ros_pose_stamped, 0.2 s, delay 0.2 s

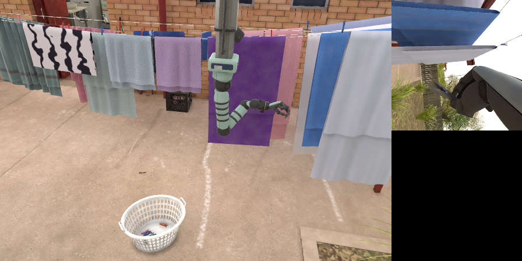R 104 -461 1074, -48 -76 -43, 54 -65 54, 2, tips 15 38 123, 21 56 125, 5 55 124, -12 43 56, -28 41 50. Base. Camera -1862 -210 2068, 84 18 -52, 21 -98 1
pose: {position: {x: 0.1036, y: -0.4607, z: 1.0735}, orientation: {x: 0.832, y: 0.153, z: -0.362, w: 0.391}}
gripper: {position: 0.0018}
thumb: {thumb_x: 0.0150, thumb_y: 0.0383, thumb_z: 0.1231}
index: {index_x: 0.0212, index_y: 0.0556, index_z: 0.1246}
middle: {middle_x: 0.0050, middle_y: 0.0547, middle_z: 0.1244}
ring: {ring_x: -0.0118, ring_y: 0.0435, ring_z: 0.0556}
little: {little_x: -0.0279, little_y: 0.0407, little_z: 0.0504}
base: {forward: 0.0000, left: 0.0000, turn_left: 0.000}

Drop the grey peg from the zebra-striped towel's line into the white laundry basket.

pose: {position: {x: 0.0408, y: -0.4275, z: 0.9881}, orientation: {x: 0.876, y: 0.111, z: -0.349, w: 0.314}}
gripper: {position: 0.0000}
thumb: {thumb_x: 0.0181, thumb_y: 0.0592, thumb_z: 0.1141}
index: {index_x: 0.0202, index_y: 0.0406, index_z: 0.1176}
middle: {middle_x: 0.0050, middle_y: 0.0476, middle_z: 0.1211}
ring: {ring_x: -0.0117, ring_y: 0.0436, ring_z: 0.0556}
little: {little_x: -0.0277, little_y: 0.0408, little_z: 0.0504}
base: {forward: 0.0000, left: 0.0001, turn_left: 0.000}
